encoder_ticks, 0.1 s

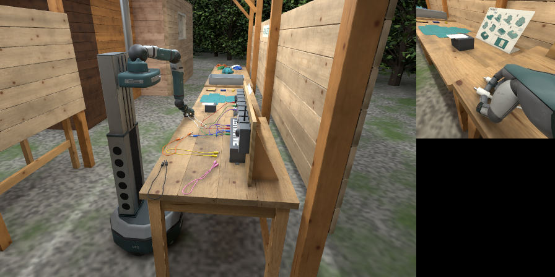R joints -64 90 90 -47 46, 270 501 840, -25 47 -85, 88 48 0, 2, tips 18 34 106, 18 58 108, 6 45 64. Torso joints 915. Base. Camera 622 -1512 1509, -8 92 -39, 100 9 1
1325,3067,3072,1515,2574,2,18,34,106,18,58,108,6,45,64,915,0,0,2048

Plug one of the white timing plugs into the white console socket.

1324,3002,3143,1504,2573,0,19,45,101,20,47,102,6,45,64,915,0,0,2048
